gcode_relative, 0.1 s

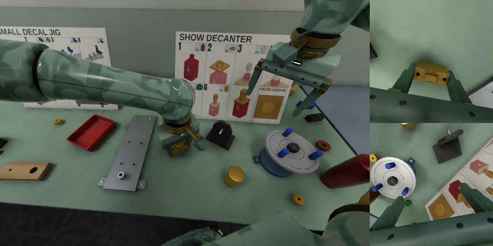R 395 -322 983, 0 0 -100, 87 50 0, 110. L 418 -70 825, 0 0 -100, -19 98 0, 57. Base. Camera 213 -24 1208, 61 -19 -77, -31 -95 0

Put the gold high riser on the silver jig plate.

T2 G91 G1 X1.7 Y3.6 Z13.2 A0.0 B0.1 C-1.0 S47.6
